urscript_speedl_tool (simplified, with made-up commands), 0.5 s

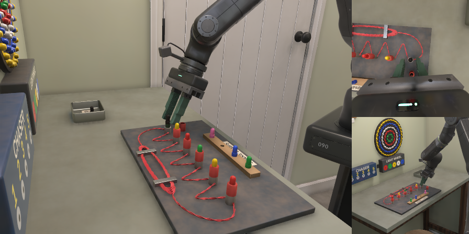R -4 263 684, -36 91 -22, -52 0 85, 30. Base. Camera 318, 1 36 93, 100 -3 0

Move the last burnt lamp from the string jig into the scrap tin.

speedl(in_tool([0.012, 0.000, 0.004, 0.00, 0.01, 0.00]), a=5)
rq_move(255)
set_base([0.000, 0.000, 0.000])
